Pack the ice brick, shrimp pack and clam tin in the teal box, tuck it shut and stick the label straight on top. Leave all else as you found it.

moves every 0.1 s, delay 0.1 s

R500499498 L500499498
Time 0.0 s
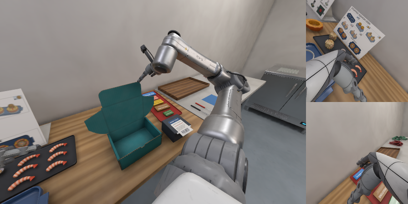C533 R486549395436566539547493588104t509490633i525612635m507613635r489613631e587548354 L400570295525551582593464493104t509510633i525388635m506387635r489387631e359559190 E445533

E509502
E533508
E566515
E600523
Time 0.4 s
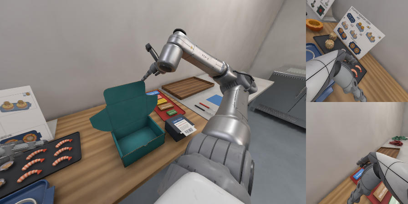C534 R497548395439566543552493585104t509490633i525612635m507613635r489613631e595548348 L405569301531551580593464487104t509510633i525388635m506387635r489387631e357558199 E449534

E625529
E638532
E636531
E618527
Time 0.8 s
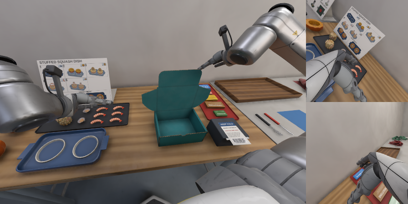C541 R578546374468566567587493548104t509490633i525612635m507613635r489613631e641545286 L452567338566551555574464444104t509510633i525388635m506387635r489387631e360556273 E478541

E588520
E551512
hold
hold
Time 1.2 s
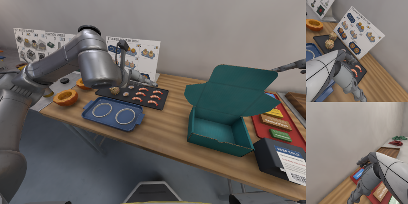C546 R625544337494566575599493514104t509490633i525612635m507613635r489613631e652544232 L494565347581551528549464421104t509510633i525388635m506387635r489387631e385554319 E499546

hold
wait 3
R499498498
R499495498e500496500 L499496499e500498500
R499491499e500491501 L499492499e500494500
